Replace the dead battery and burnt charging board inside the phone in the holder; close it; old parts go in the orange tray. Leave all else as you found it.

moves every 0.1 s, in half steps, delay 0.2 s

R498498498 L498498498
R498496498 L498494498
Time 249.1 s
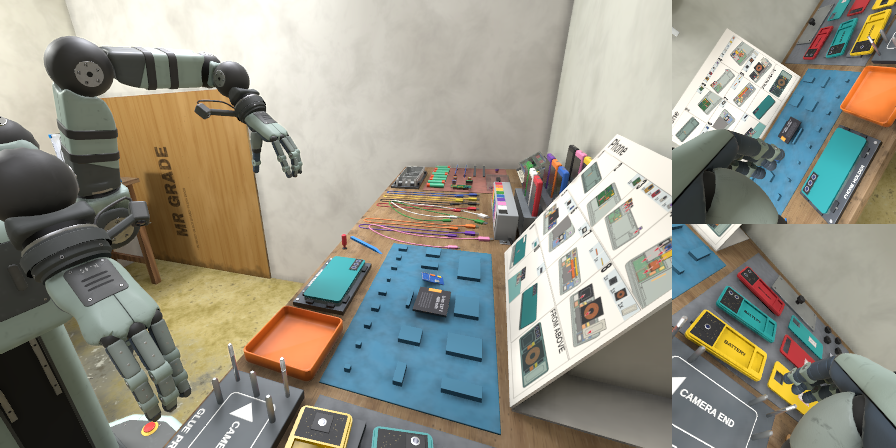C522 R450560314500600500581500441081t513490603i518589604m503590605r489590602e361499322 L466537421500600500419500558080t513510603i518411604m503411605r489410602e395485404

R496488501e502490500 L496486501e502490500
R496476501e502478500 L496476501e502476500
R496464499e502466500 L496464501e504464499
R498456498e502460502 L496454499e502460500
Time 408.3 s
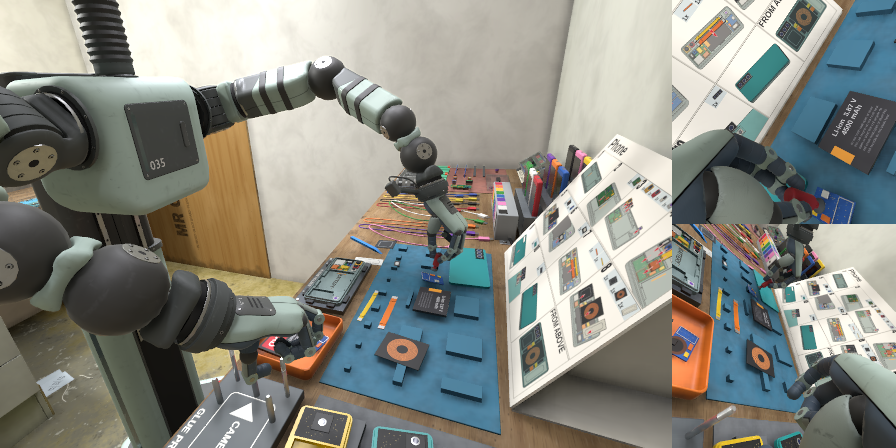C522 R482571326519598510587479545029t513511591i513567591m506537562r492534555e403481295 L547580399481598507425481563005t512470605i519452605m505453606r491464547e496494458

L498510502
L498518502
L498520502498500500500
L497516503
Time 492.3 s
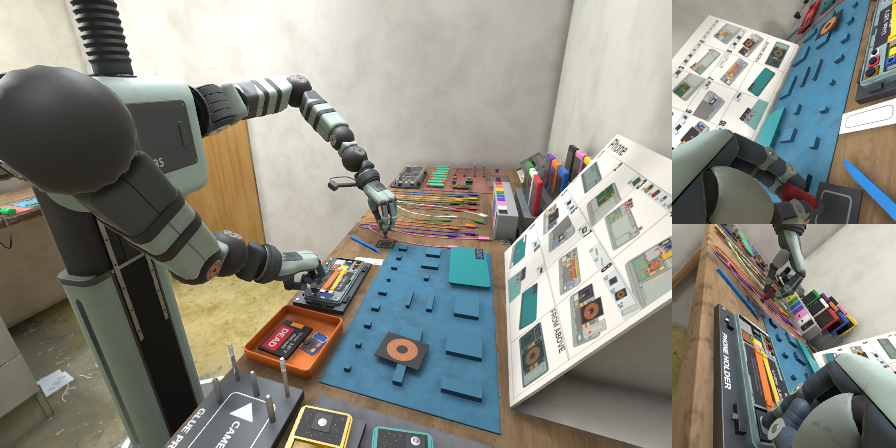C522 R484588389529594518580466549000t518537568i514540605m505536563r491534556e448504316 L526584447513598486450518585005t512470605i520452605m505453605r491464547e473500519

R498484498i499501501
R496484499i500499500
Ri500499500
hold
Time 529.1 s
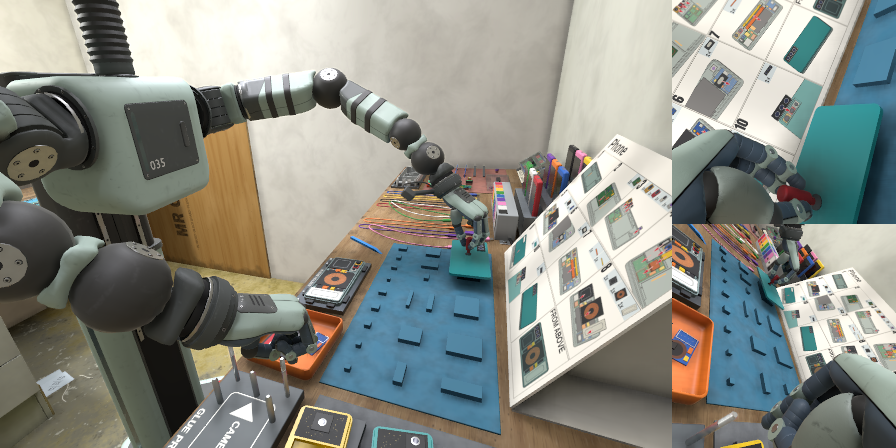C522 R482571326519598510587479544000t518537568i515539604m505536563r491534556e410475299 L567582413510599501433506574005t512470605i520452604m505452605r491464547e497499469

hold
hold
hold
L498498502
R498498502
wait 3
L490486502
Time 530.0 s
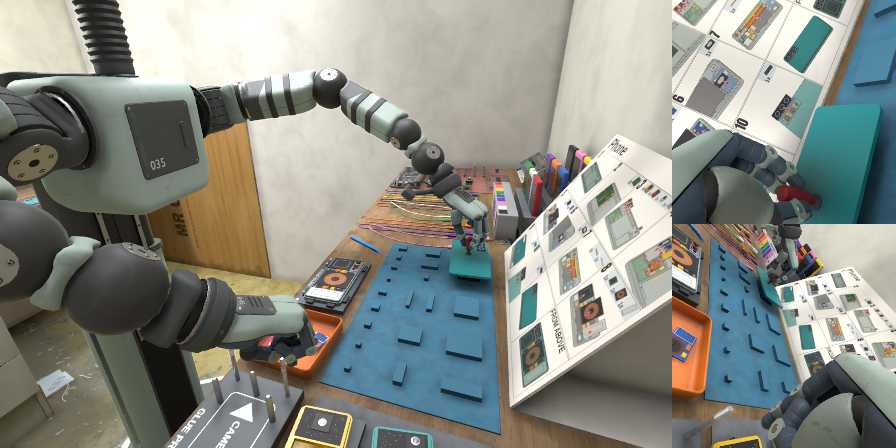C522 R482571326519598510587479544000t518537568i515539604m505536563r491534556e410475299 L567582413510599501433506574005t512470605i520452604m505452605r491464547e497499469

L475478500e496484517
L444482496e495478530
L414492493500502500500e490474539
L395496491e489474540
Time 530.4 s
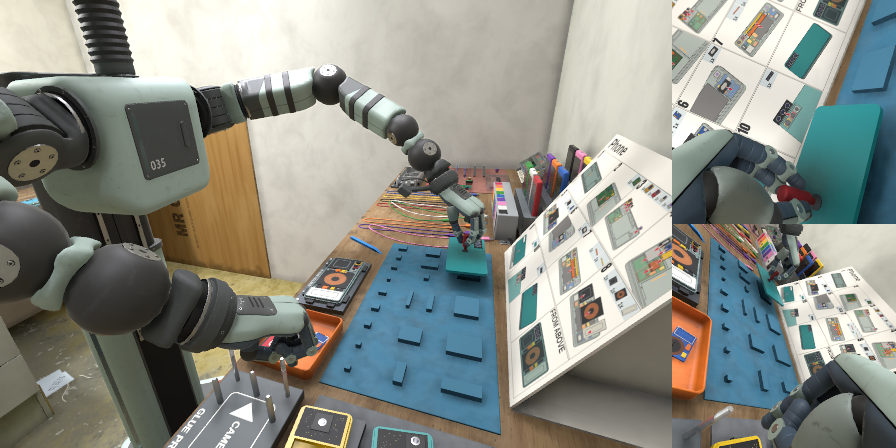C522 R482571326519598510587479544000t518537568i515539604m505536563r491534556e409475299 L561579413510599501433506574005t512470605i520452604m505452605r491464547e496496473

L391498490t501489496
L389500489500502500500t502488496i498506498m500504498
L389502489t502487496i498507498m500505498
L389502489
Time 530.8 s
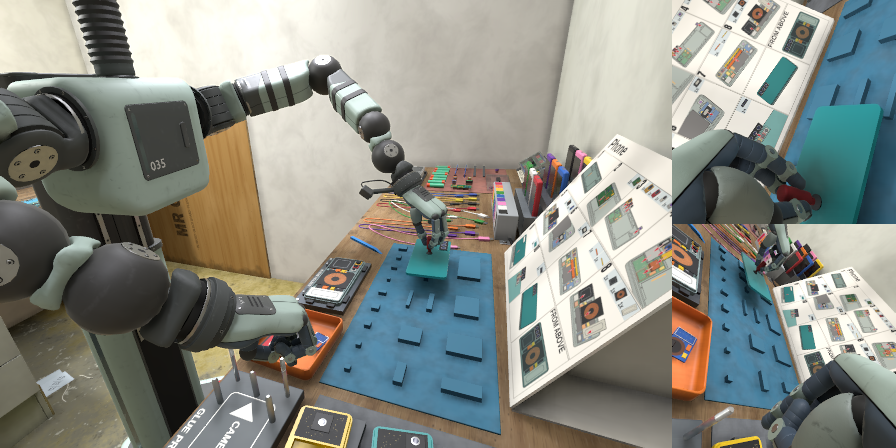C522 R482571326519598510587479544000t518537568i515539604m505536563r491534556e409475299 L539579410511599501434506575005t512469605i520452605m505452605r491464547e494490481

L389500489e498492500
L389500489500502502500
L389502491
L393502490
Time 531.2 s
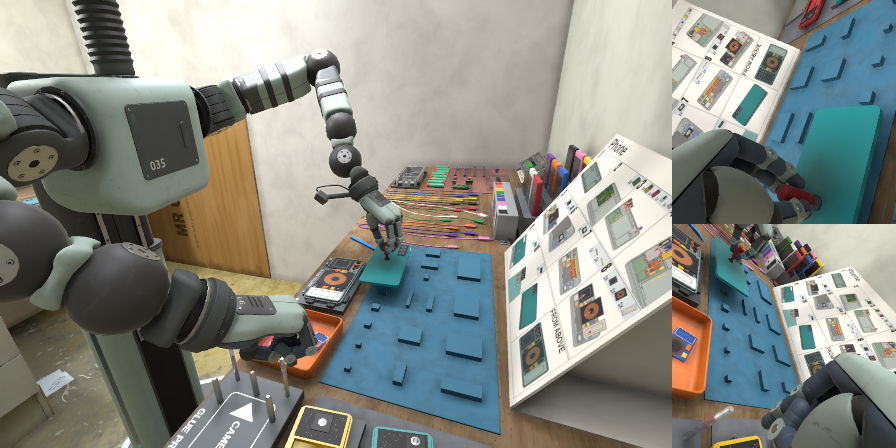C522 R482571326519598510587479544000t518537568i515539604m505536563r491534556e410475299 L516579408511599501435506576004t512469605i520452605m505452605r491464547e493488482

L404502491500502500500
L435510494t501492497i499505498m500504498
L467518497
L488514501
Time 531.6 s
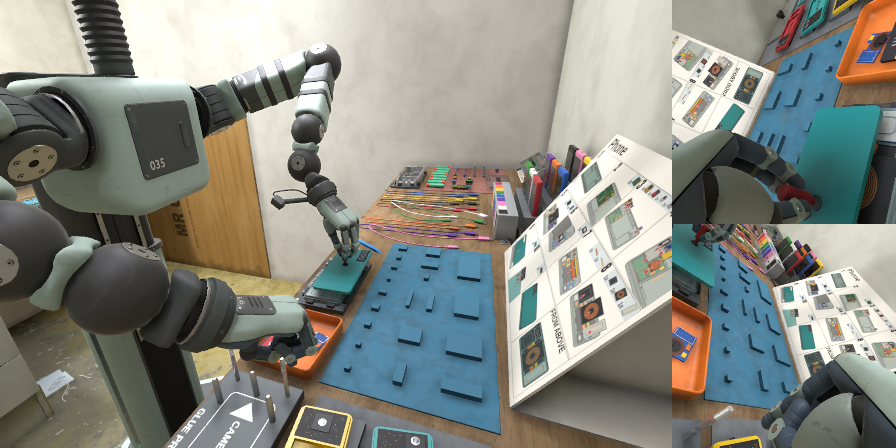C522 R482571326519598510587479544000t518537568i515539604m505536563r491534556e410475299 L497580405511599501436507576005t512469605i520452605m505452605r491464547e494486474

Lt501491497
hold
hold
L498500502498500502500
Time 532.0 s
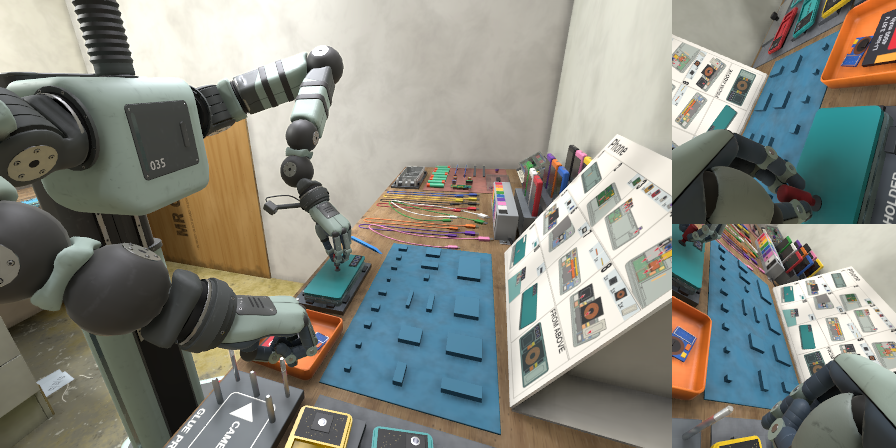C522 R482571326519598510587479544000t518537568i515539604m505536563r491534556e410475299 L496582405511599501436506576005t512470605i520452605m505452605r491464547e495487472

L500504502498502502500
L500506502498502502500
L498506502
L498506500
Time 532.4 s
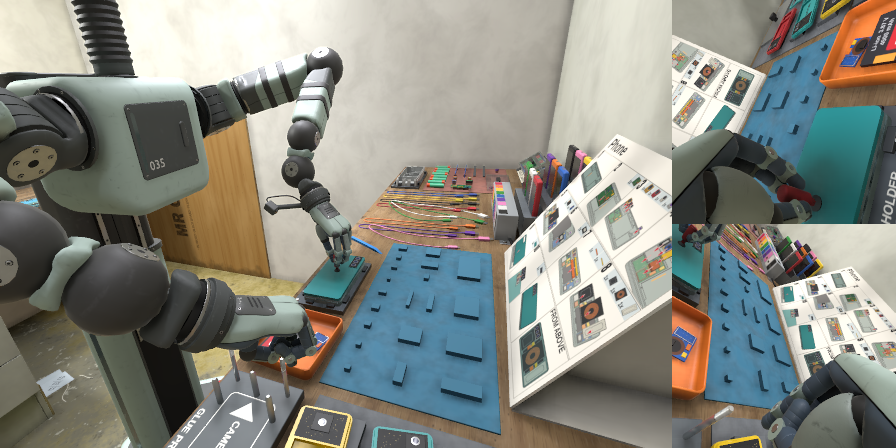C522 R482571326519598510587479544000t518537568i515539604m505536563r491534556e410475299 L496583405509600500436506577005t512470605i520452605m505452605r491464547e495488474

L498504500
hold
hold
L502504498510500508500e501496479
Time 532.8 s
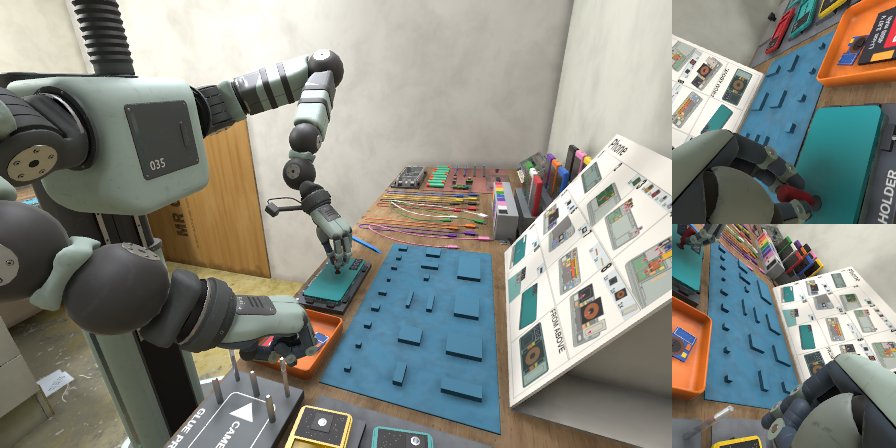C522 R482571326519598510587479544000t518537568i515539604m505536563r491534556e410475299 L496584405509600500436506577005t512470605i520452605m505453605r491464547e495489474

L505504493520500516500
L508504490523500519500
L508504488523500519500t502487496i499505498m500502499
L509504488525500521500
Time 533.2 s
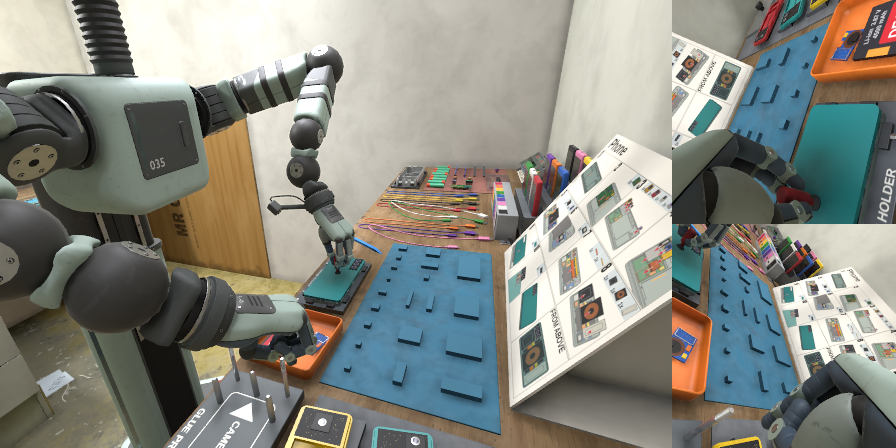C522 R482571326519598510587479544000t518537568i515539604m505536563r491534556e410475299 L496584405500599511437492577005t512471605i519453604m505454604r491464547e495486468

L509504488525500521500t503484495m500502500
L511504487523500519500
L508504492522500517500m500503499
L502502498515500511500i499506498m500505498
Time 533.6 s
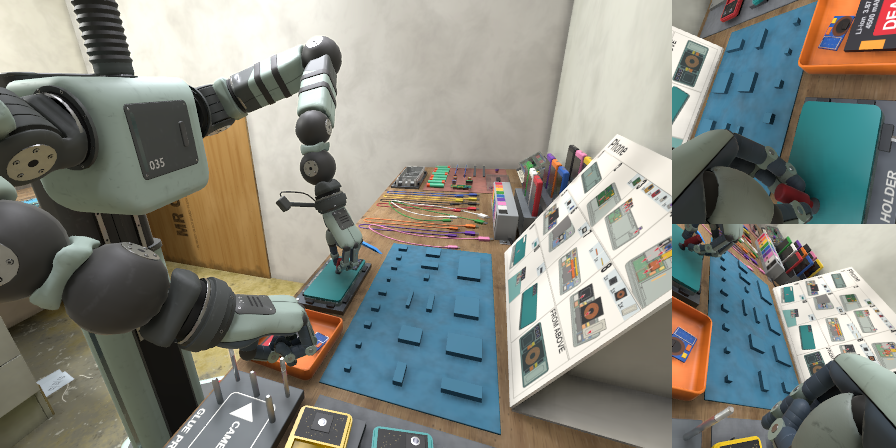C522 R482571326519598510587479544000t518537568i515539604m505536563r491534556e410475299 L498584402486595528440469573005t512470604i520452604m505452605r491464547e494484458

L498498500
L497492505498500498500
L497486507493500495500
L495480507488500491500t501492498m500502499
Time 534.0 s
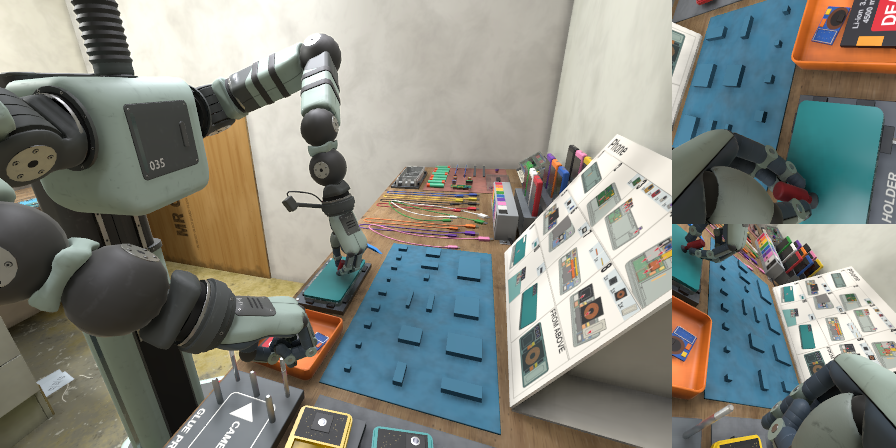C522 R482571326519598510587479544000t518537568i515539604m505536563r491534556e410475299 L498584402481592534441462571004t512469604i520451605m506453605r491464547e493483455

L492478508485500487500
L494484508490500490500i498506498
hold
hold
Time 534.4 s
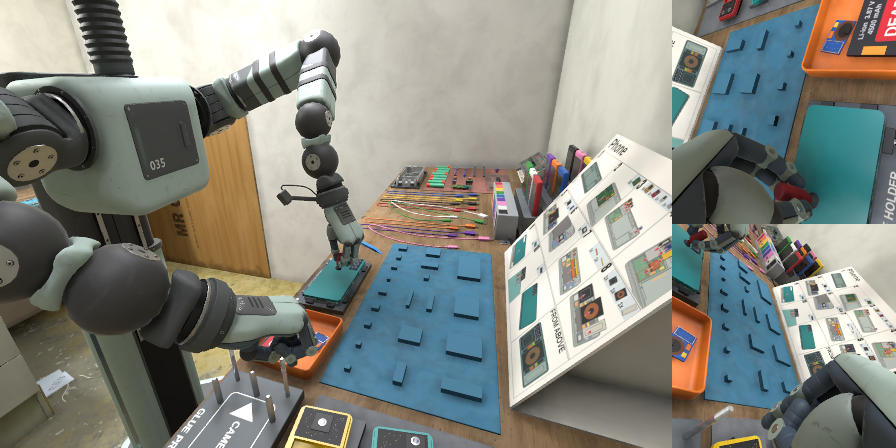C522 R482571326519598510587479544000t518537568i515539604m505536563r491534556e410475299 L498580403488596525439473574005t512470605i520451605m506452606r491464547e493481460

hold
hold
hold
L498500502
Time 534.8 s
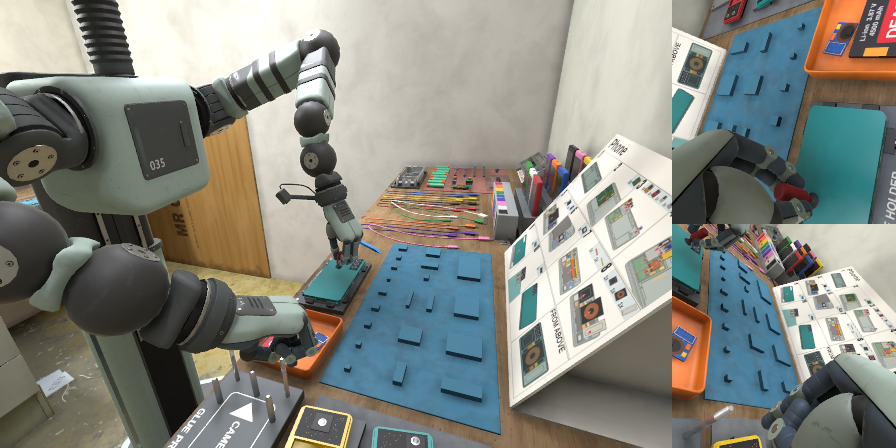C522 R482571326519598510587479544000t518537568i515539604m505536563r491534556e410475299 L498580403488596525439473574005t512470605i520451605m506452606r491464547e493481460

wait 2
L498500502
hold
R499498504 L499498504
R500500518 L500492516498500498500
R505504538 L501488533493502497500
R508508564502498498500 L505492565488506494500e498508591
R513510585501496496500 L509496592486508491500e491520631
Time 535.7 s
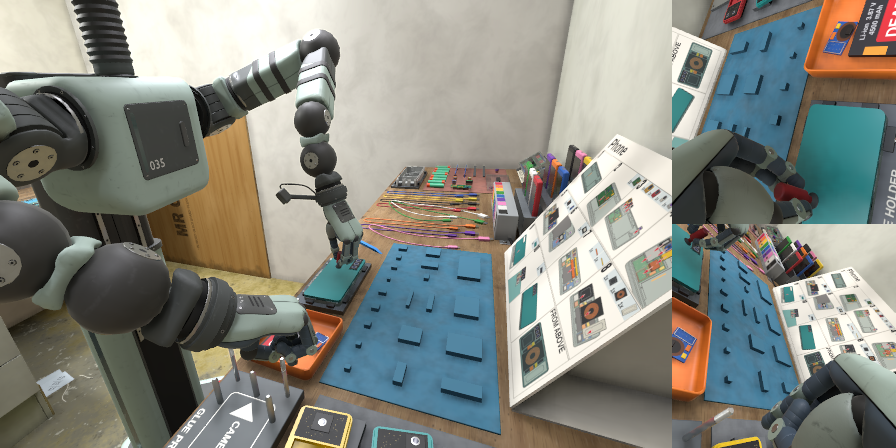C522 R483571328519598510587479544000t518537568i515539604m505536563r491534556e412475300 L498580405489596524439474575005t512470605i520451605m506452606r491464547e493480465

R516512597501496496500 L518498605481510488500
R515514601501496496500 L526498605481510488500
R515514601503496495500 L528498604481510488500
R515514601503498495500 L525500601481510488500
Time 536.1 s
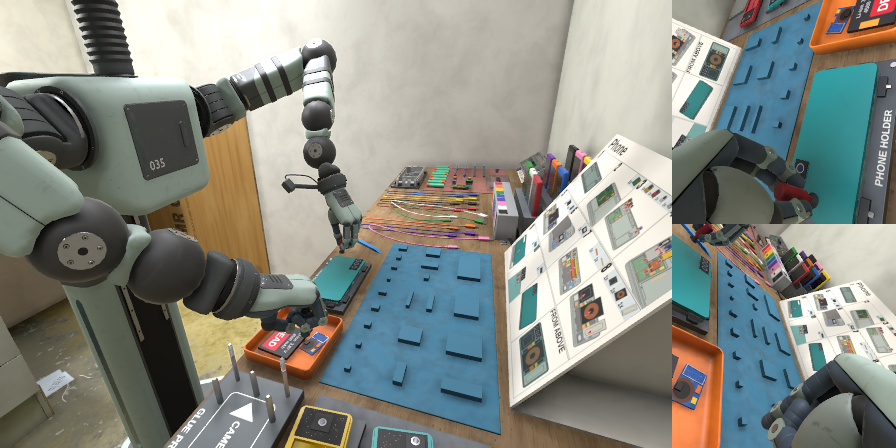C522 R486574346521597511586476546000t518537568i515539604m505536563r491534556e423478303 L501579423496599513442487581005t512470605i520451605m506452606r491464547e487486496

R515514601503498495500 L508518588485510489500
R515514601503496495500 L489534570490506492500
R516516599503496495500 L481542541
R516516597503496495500 L480538519
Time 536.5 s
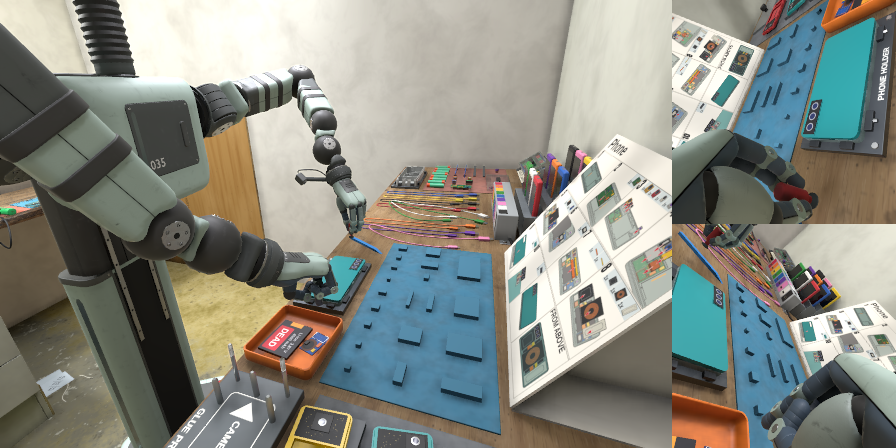C522 R489577368523596514584473547000t518537568i515539604m505536563r491534556e439483312 L504582442504600501448501585005t512469605i520451605m506452606r491464547e470499522

R516514597503496495500 L487522505
R516514595503496495500
R512516588501498496500e547530561
R510520572501498496500
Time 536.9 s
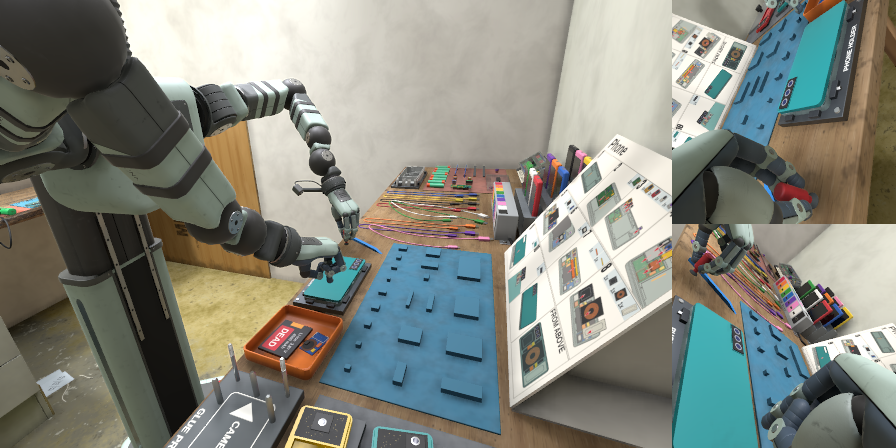C522 R494581389526595516581470549000t518537568i515539604m505536563r491534556e453489326 L501588446505600500448502585005t512469605i520451605m506452606r491464547e468502524

R505524540
R501528512 L498500498
R498526498
R497522497
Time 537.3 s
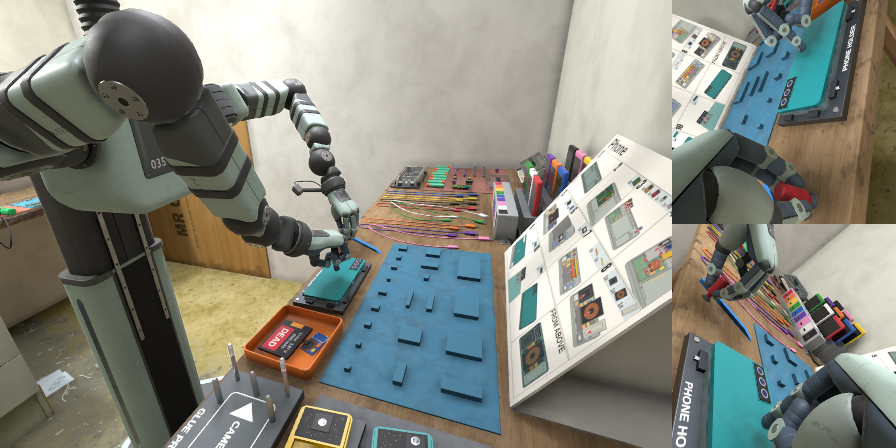C522 R496586402527595517580468550000t518537568i515539604m505536563r491534556e458495333 L501588446505600500448502585005t512469605i520451605m506452606r491464547e468502524

R495524497
R497528497
R497530497
R497528497i499501500
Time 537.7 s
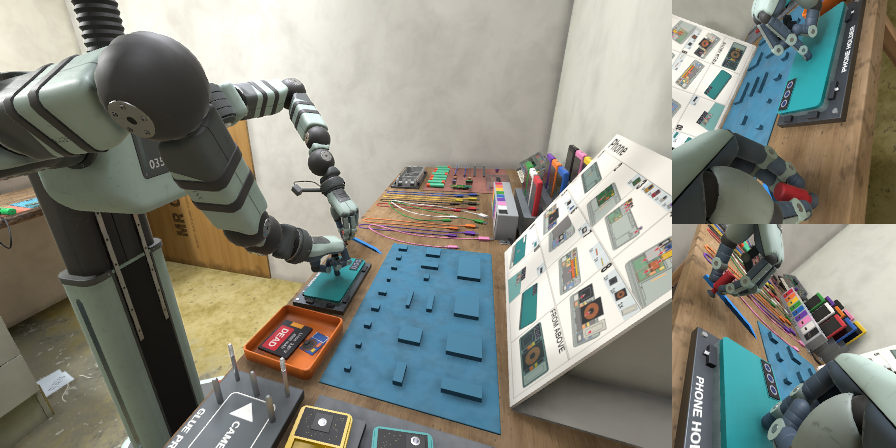C522 R496587402529594518580466549000t518537568i515538604m505536563r491534556e459498334 L501588446505600500448503585005t512469605i520451605m506452606r491464547e468502524

R497516497
R497502497
R497490497i499502501
R497480497
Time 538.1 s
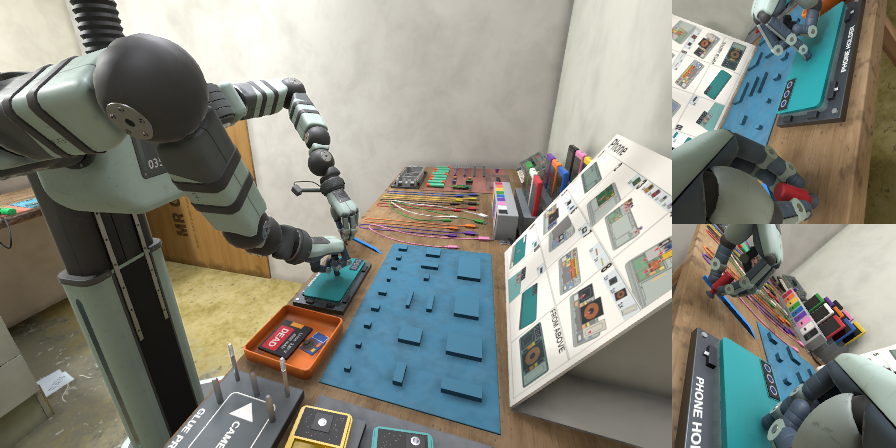C522 R496587402528594518580466550000t518537568i515538604m505536563r491534556e458497334 L501589446505600500448502585005t512469605i520451605m506452606r491464547e468502523

R495480497i499503501
hold
hold
hold
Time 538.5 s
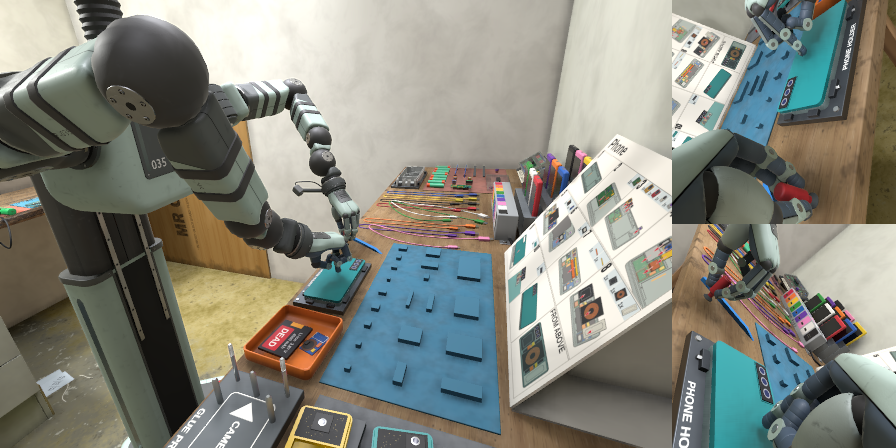C522 R496585402527595517580468550000t518537568i514540605m505536563r491534556e458494333 L501588446505600500448502585005t512469605i520451605m506452606r491464547e468502524

hold
hold
R497498497 L497498497
L497498495
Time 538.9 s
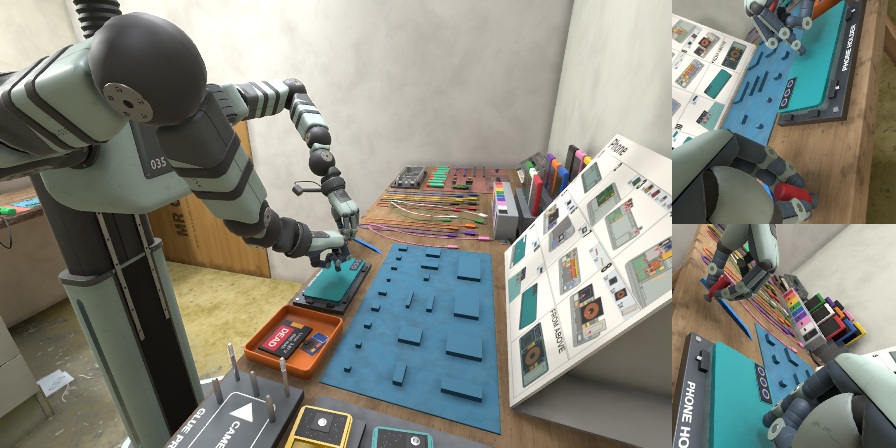C522 R496585402527595517580468550000t518537568i514541605m505536563r491534556e458494333 L501588446505600500448502585005t512469605i520451605m506452606r491464547e468502524

R497500497
hold
hold
R498498498
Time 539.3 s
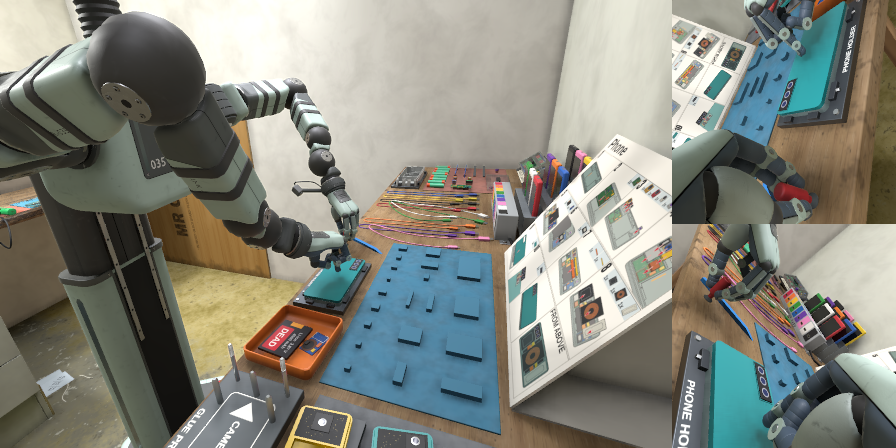C522 R496585401527595517580468550000t518537568i514541605m505536563r491534556e458494333 L501588445505600500448502585005t512469605i520451605m506452606r491464547e468501523

R498490498 L496500499498502500500
R497476497 L491508498498502498500
R490462484500502500500 L491514498498500498500
R480456459498506502500 L493512497
R471454437498508502500 L495508497
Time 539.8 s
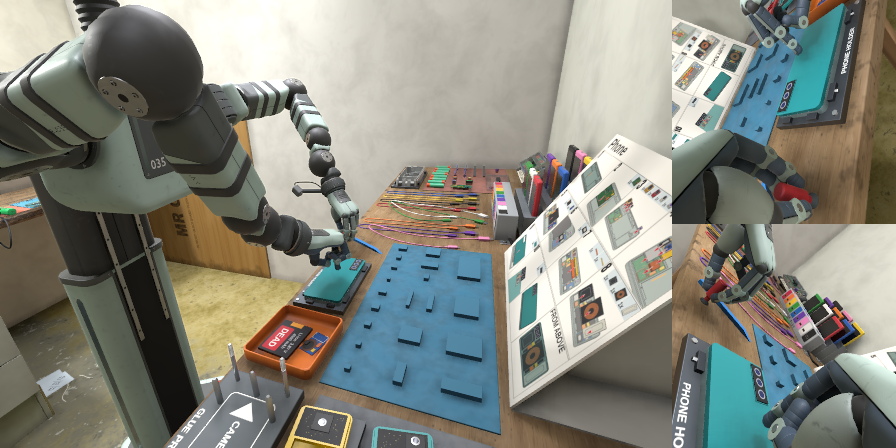C522 R495582401527595517580468550000t518537568i514541605m505536563r491534556e456489332 L500590445505600499449504586005t512469605i520451605m506452606r491464547e468503523

R463456420498510502500e442456435
R459460411499512504500e431460430 Lt502490497m499504498
R458462407497512505500e418460430 Lt502489497i499507498
R459462411497510505500e412460436 Lt502488496i499508497m499505498
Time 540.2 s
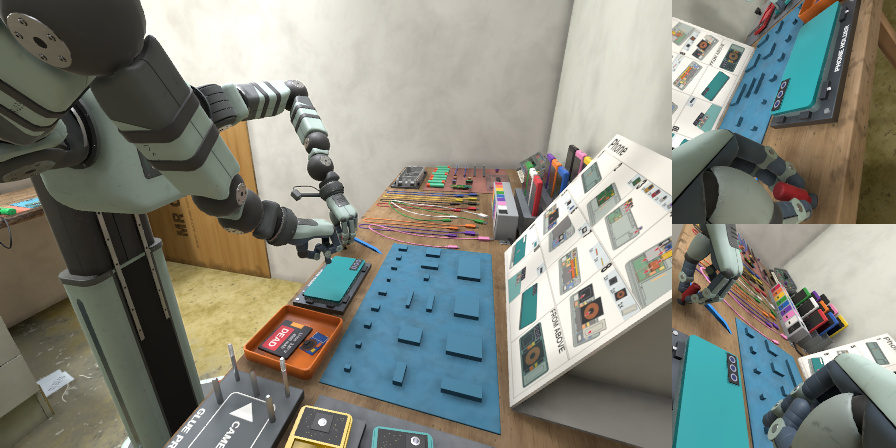C522 R489572387527595514584470545000t518537568i514541605m505536563r491534556e444480319 L500591445505600498448504586005t512469605i520451605m506453605r491464547e469503523

R461464419499510504500
R465470430499510504500
R474478449498508502500
R485486469
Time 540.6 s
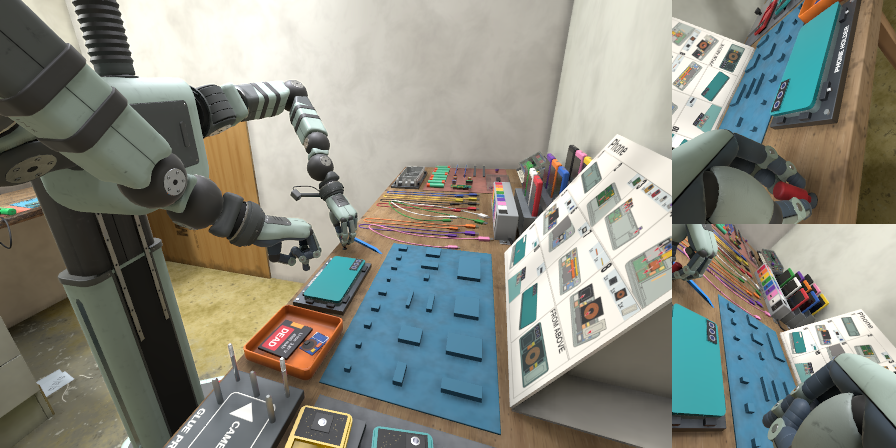C522 R481565368525596511588473538000t518537568i514541605m505536563r491534556e425473307 L500591445505600498448504586004t512469605i520451605m505453605r491464547e469503523

hold
hold
hold
hold
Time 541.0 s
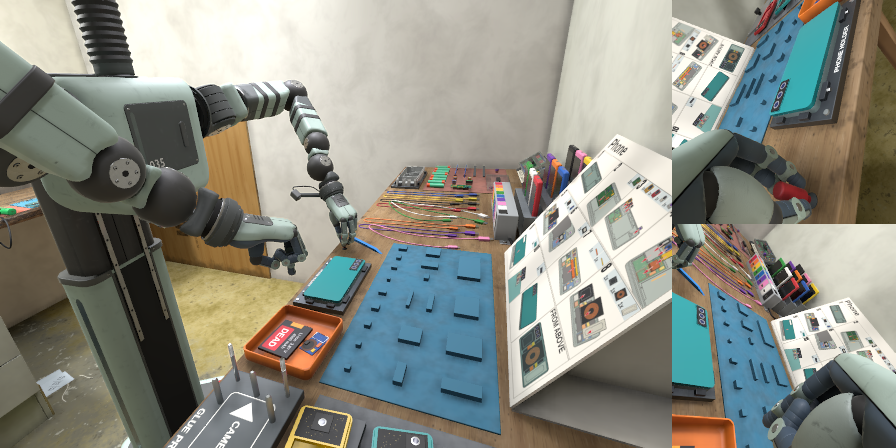C522 R478562363524596510589474536000t518537568i514541605m505536563r491534556e420471305 L500591445505600498448504586004t512469605i520451605m505453605r491464547e469503523

Lt501491497i498507498m500503498
Lt500497499i499502499m500501499
Lt500501500i500499500m500499500
hold
Li500499500m500499500
Lt500501500m500499500
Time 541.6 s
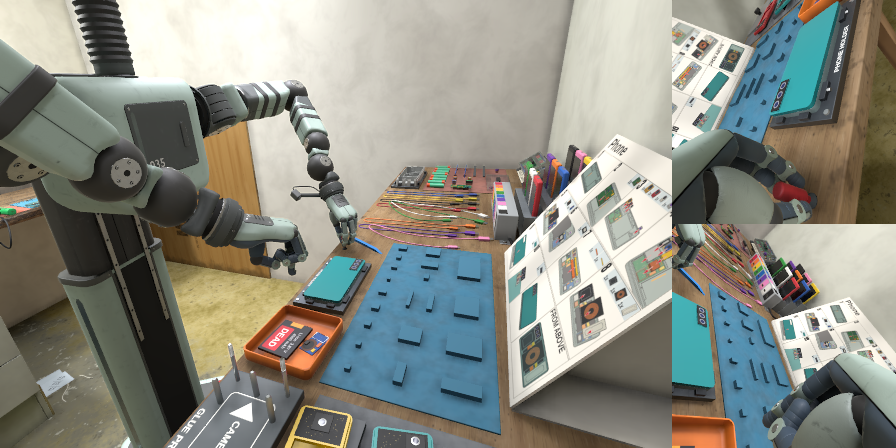C522 R479562363524597510589474536000t518537568i514541605m505536563r491534556e420471305 L500591445505600498448504586007t512470605i520450605m505452605r491464547e469503523

Lt500503500i500498500m500497500
Lt501507500i500493500m500492500r500501502
Lt501509500i500490500m500490500r500501504
Li500493500r500501504
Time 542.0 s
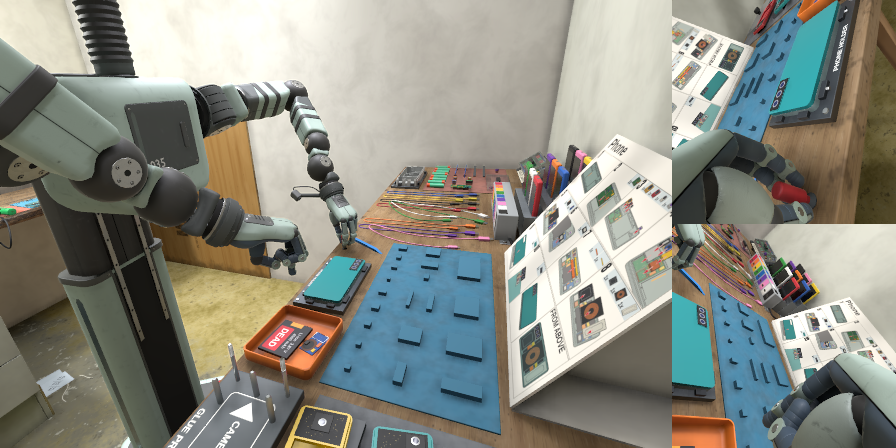C522 R479562363524597510589474536000t518537568i514541605m505536563r491534556e420471305 L500591445505600499448504586013t512474605i520447605m505448605r491464547e469503523

Li500498500m501497500r500501505
Lr500501504
L498496500r500501504
L498484500
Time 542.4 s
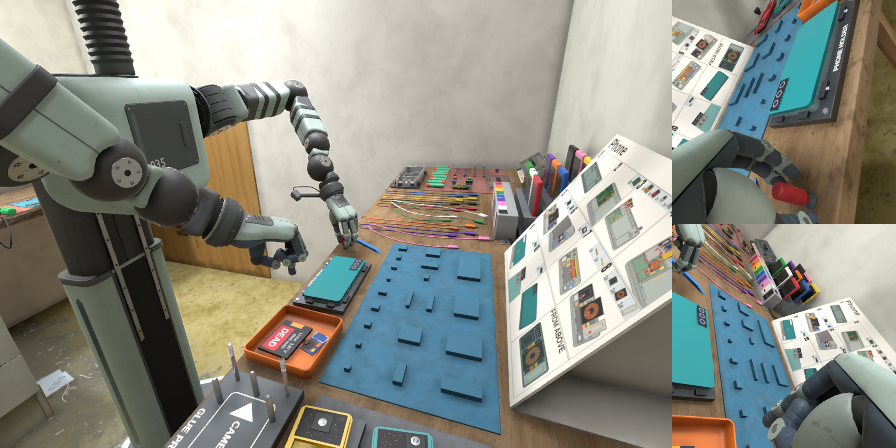C522 R479562363524597510589474536000t518537568i514541605m505536563r491534556e420471305 L500591445505600499448504586026t513480605i520441605m505441605r491466553e469503523

L498470500i500499500m500499500
L496456501t500504500i500496500m500495500
L494446501t500508500i500493500m500492500
L490434502t500510500i500490500m500490500
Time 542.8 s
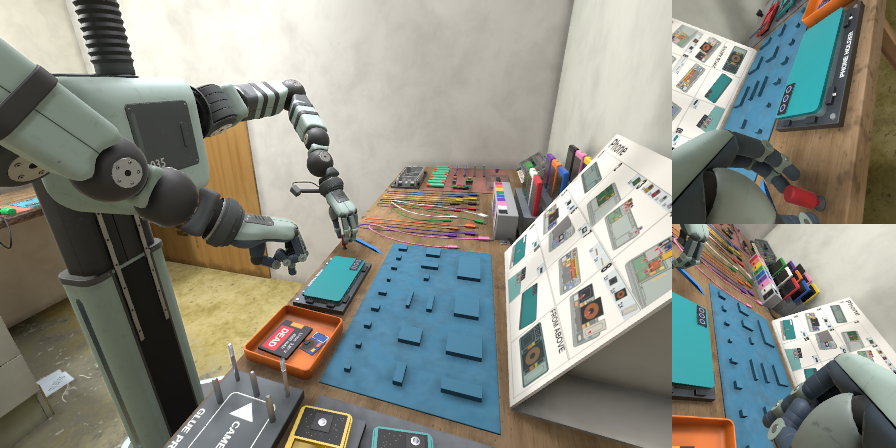C522 R479562363524597510589474536000t518537568i514541605m505536563r491534556e420471305 L500586445505600498448504585029t513481605i520440605m506440605r491466555e466502525

L488426501t500510500i500491500m500491500
L490434502
L490454502
L494476501
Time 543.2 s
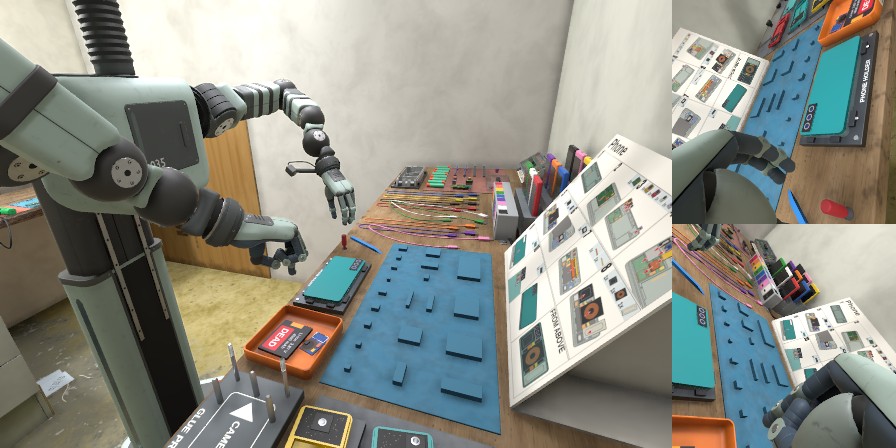C522 R479562363524596510589474536000t518537568i514541605m505536563r491534556e420471305 L498572445505600498448505585051t512492605i520429605m506429605r491466556e460502529

hold
hold
hold
hold
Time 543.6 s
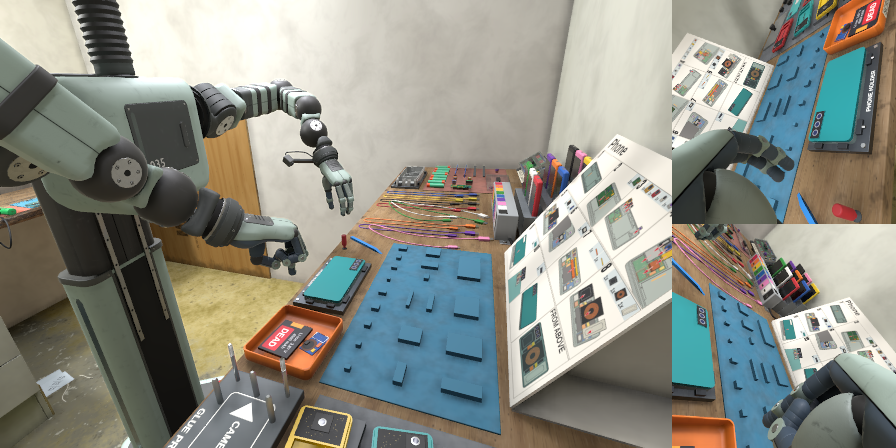C522 R479562363524597510589474536000t518537568i514541605m505536563r491534556e420471305 L498569445505600498448504586053t512494605i520428605m506428605r491466556e459501529

hold
hold
hold
hold
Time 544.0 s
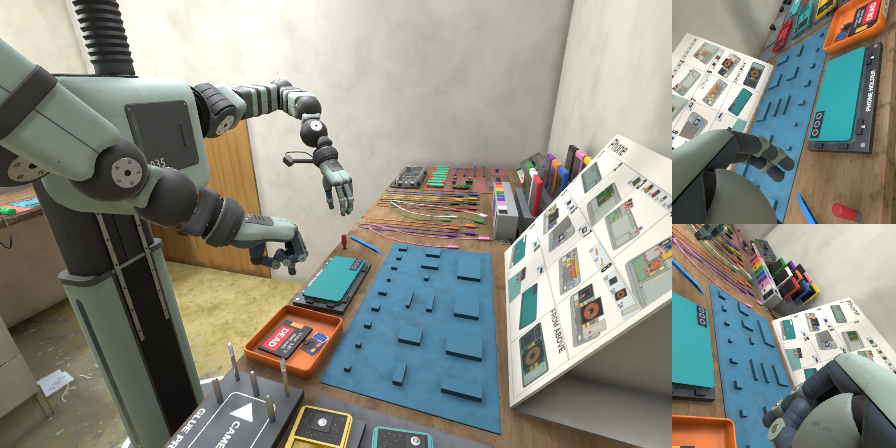C522 R479562363524597510589474536000t518537568i514541605m505536563r491534556e420471305 L498569445505600498448504586053t512494605i520428605m506428605r491466556e459501529

hold
hold
hold
hold
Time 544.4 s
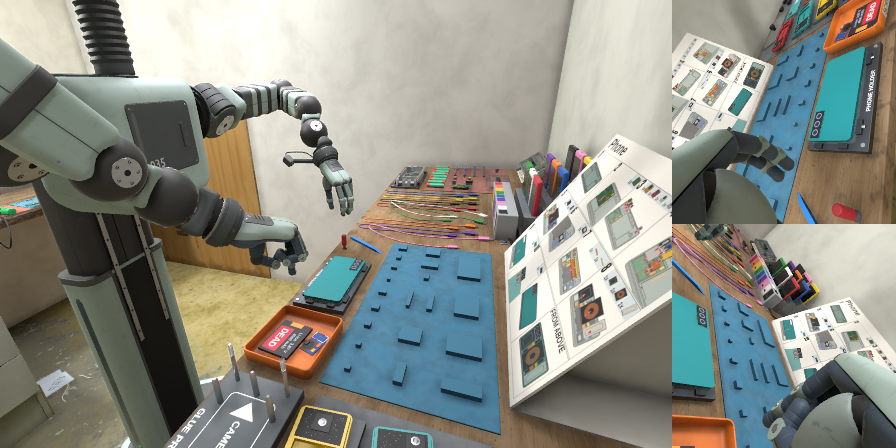C522 R479562363524597510589474536000t518537568i514541605m505536563r491534556e420471305 L498569445505600498448504586053t512494605i520428605m506428605r491466556e459501529

done
